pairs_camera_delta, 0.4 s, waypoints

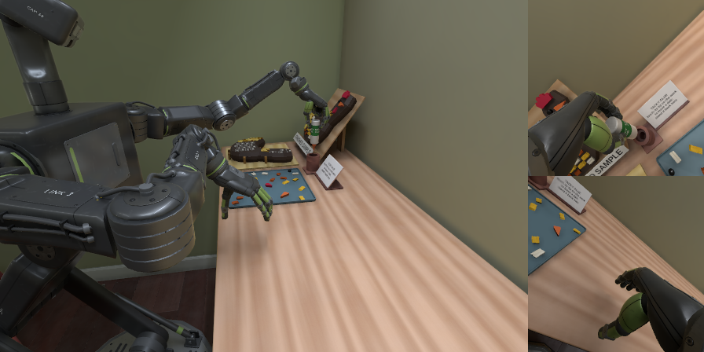R -47 94 708, 3 91 41, 100 -6 5, 88, tips 15 -5 124, 21 98 125, 4 98 126, -12 99 122, -28 99 105. L 198 -194 1070, 2 90 43, -100 0 5, 24, tips 15 -26 124, 24 -64 125, 6 -67 125, -10 -43 56, -22 -42 51. Base. Camera 461, -4 -91 -41

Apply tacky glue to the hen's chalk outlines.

R: position x=+0 y=+0 z=+0 thumb thumb_x=+0 thumb_y=+0 thumb_z=+0 index index_x=+0 index_y=+0 index_z=+0 middle middle_x=+0 middle_y=+1 middle_z=-1 ring ring_x=+0 ring_y=+0 ring_z=+0 little little_x=+0 little_y=+1 little_z=+0 | L: position x=+1 y=+14 z=+6 rotation rx=-0.1 ry=+0.0 rz=-0.1 grip=-15 thumb thumb_x=+1 thumb_y=-21 thumb_z=-6 index index_x=-2 index_y=+9 index_z=-3 middle middle_x=+0 middle_y=+11 middle_z=-5 ring ring_x=+0 ring_y=+0 ring_z=+0 little little_x=+0 little_y=+0 little_z=+0 | base forward=+0 left=+0 turn_left=+0.0
